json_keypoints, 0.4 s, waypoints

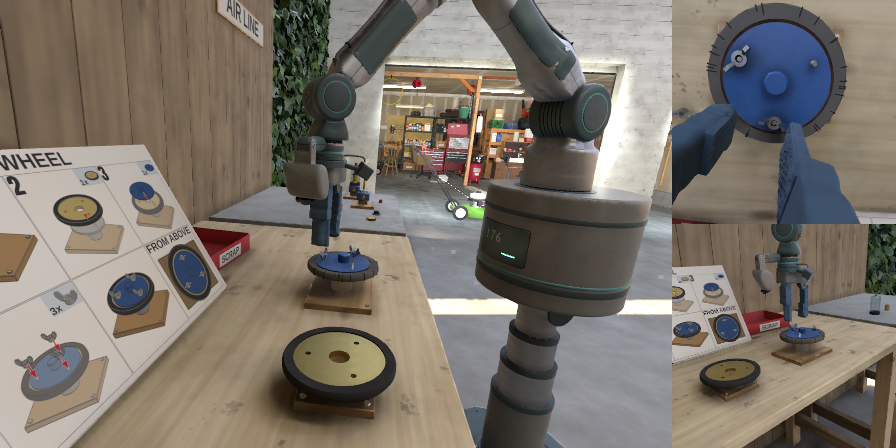R 631 48 932, 0 -1 -100, 61 80 0, 40. Base. Camera 816 672 1122, -31 -92 -24, -95 31 5
{"arm": {"points": [630.9, 49.2, 1052.2, 613.0, 24.6, 932.3, 649.4, 72.4, 932.1]}, "base": [0.0, 0.0, 0.000]}

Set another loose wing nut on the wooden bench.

{"arm": {"points": [632.3, 56.7, 1051.9, 614.8, 33.0, 931.8, 651.6, 80.5, 932.1]}}
